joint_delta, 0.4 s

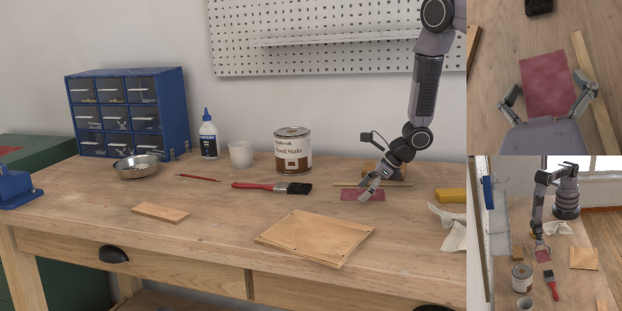R joints -6 71 100 -60 -36 -168, 489 156 5, 36 55 -76, 83 -56 -1, 92. Camera -445 760 477, 91 -28 -30, -32 -94 -9

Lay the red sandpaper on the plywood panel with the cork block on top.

R500500500500500500466
